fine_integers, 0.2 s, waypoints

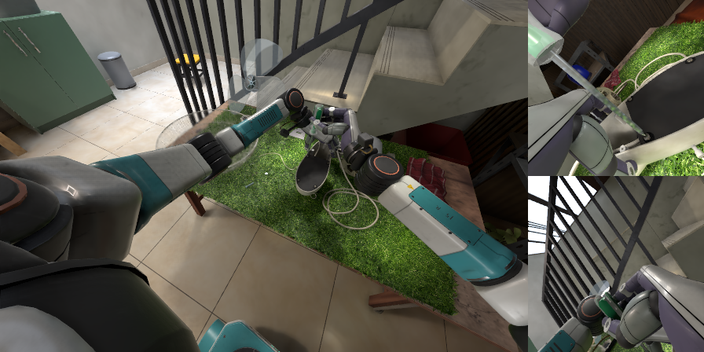R 622 158 274, 8 99 -12, 96 -5 28, 15, tips 16 31 121, 21 61 123, 4 60 123, -12 59 119, -27 59 108. L 698 130 94, 20 -16 -97, -13 97 -18, 71, tips 15 -6 122, 20 -96 121, 3 -88 123, -13 -86 120, -28 -88 105. Camera 174 42 544, 53 35 -77, 55 -84 0
62210,15786,27381,-12069,-14821,-14013,1470,1631,3081,12137,2130,6111,12251,423,5990,12280,-1228,5904,11906,-2743,5859,10764,69778,12976,9356,-2233,29330,-2549,7088,1471,-607,12201,2043,-9563,12123,311,-8828,12301,-1273,-8634,11957,-2762,-8802,10461

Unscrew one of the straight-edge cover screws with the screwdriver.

62294,15678,26899,-10383,-15949,-12259,15,1440,5771,10848,2083,4513,11748,426,5860,12243,-1212,5586,11802,-2739,5857,10764,69844,12904,9283,-2240,29340,-2517,5629,1675,-2105,12112,2051,-9069,12225,384,-8135,12291,-1255,-8522,11959,-2757,-8806,10488
